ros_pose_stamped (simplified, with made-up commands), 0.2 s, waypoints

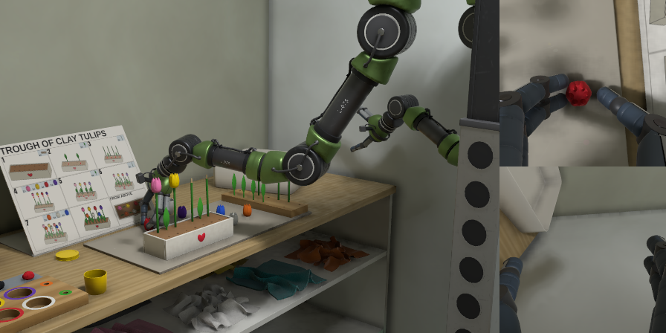R 572 -253 212, 99 -7 -12, 12 0 99, 126, tips 0 -75 146, 12 74 147, -12 74 147. L 635 535 31, 2 38 -93, 100 -5 0, 30, tips 0 24 145, 12 -23 146, -12 -23 146. Base. Camera -872 1472 611, 73 -64 -23, -66 -75 0
right_pose: {position: {x: 0.5718, y: -0.2529, z: 0.2123}, orientation: {x: 0.546, y: 0.512, z: 0.451, w: 0.486}}
right_gripper: {position: 0.1261}
right_thumb: {thumb_x: 0.0000, thumb_y: -0.0749, thumb_z: 0.1456}
right_index: {index_x: 0.0115, index_y: 0.0737, index_z: 0.1467}
right_middle: {middle_x: -0.0115, middle_y: 0.0737, middle_z: 0.1467}
left_pose: {position: {x: 0.6350, y: 0.5354, z: 0.0307}, orientation: {x: -0.711, y: -0.677, z: -0.139, w: 0.132}}
left_gripper: {position: 0.0296}
left_thumb: {thumb_x: 0.0000, thumb_y: 0.0238, thumb_z: 0.1452}
left_index: {index_x: 0.0115, index_y: -0.0229, index_z: 0.1463}
left_middle: {middle_x: -0.0115, middle_y: -0.0229, middle_z: 0.1462}
base: {forward: 0.0000, left: 0.0000, turn_left: 0.000}

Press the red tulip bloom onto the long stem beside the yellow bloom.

right_pose: {position: {x: 0.5723, y: -0.2525, z: 0.2121}, orientation: {x: 0.546, y: 0.512, z: 0.451, w: 0.486}}
right_thumb: {thumb_x: 0.0000, thumb_y: -0.0748, thumb_z: 0.1456}
right_index: {index_x: 0.0115, index_y: 0.0736, index_z: 0.1468}
right_middle: {middle_x: -0.0115, middle_y: 0.0736, middle_z: 0.1468}
left_pose: {position: {x: 0.6349, y: 0.5352, z: 0.0309}, orientation: {x: -0.711, y: -0.677, z: -0.139, w: 0.132}}
left_gripper: {position: 0.0173}
left_thumb: {thumb_x: 0.0000, thumb_y: 0.0170, thumb_z: 0.1451}
left_index: {index_x: 0.0115, index_y: -0.0162, index_z: 0.1463}
left_middle: {middle_x: -0.0115, middle_y: -0.0163, middle_z: 0.1462}
base: {forward: 0.0001, left: -0.0002, turn_left: 0.000}
